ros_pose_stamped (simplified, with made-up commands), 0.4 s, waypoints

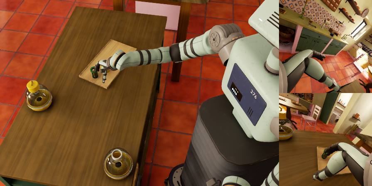R 491 -500 937, 35 4 -94, 17 -99 2, 69, tips 13 -1 104, 18 80 105, 4 80 105. L 453 231 1129, 70 -66 -28, -60 -75 28, 81, tips 13 10 103, 18 -89 104, 3 -89 105. Base. Camera 600 435 1987, -19 -58 -79, -95 32 0
right_pose: {position: {x: 0.4915, y: -0.4996, z: 0.9375}, orientation: {x: -0.980, y: -0.086, z: -0.177, w: 0.007}}
right_gripper: {position: 0.0685}
right_thumb: {thumb_x: 0.0126, thumb_y: -0.0013, thumb_z: 0.1045}
right_index: {index_x: 0.0178, index_y: 0.0795, index_z: 0.1053}
right_middle: {middle_x: 0.0036, middle_y: 0.0801, middle_z: 0.1054}
left_pose: {position: {x: 0.4531, y: 0.2306, z: 1.1292}, orientation: {x: 0.780, y: -0.183, z: 0.518, w: 0.300}}
left_gripper: {position: 0.0806}
left_thumb: {thumb_x: 0.0127, thumb_y: 0.0102, thumb_z: 0.1033}
left_index: {index_x: 0.0178, index_y: -0.0890, index_z: 0.1043}
left_middle: {middle_x: 0.0034, middle_y: -0.0895, middle_z: 0.1053}
base: {forward: 0.0000, left: 0.0000, turn_left: 0.000}

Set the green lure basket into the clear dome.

right_pose: {position: {x: 0.4885, y: -0.6131, z: 0.9074}, orientation: {x: -0.979, y: 0.038, z: -0.199, w: -0.008}}
right_thumb: {thumb_x: 0.0127, thumb_y: -0.0018, thumb_z: 0.1044}
right_index: {index_x: 0.0178, index_y: 0.0797, index_z: 0.1053}
left_pose: {position: {x: 0.4530, y: 0.2302, z: 1.1291}, orientation: {x: 0.779, y: -0.183, z: 0.519, w: 0.300}}
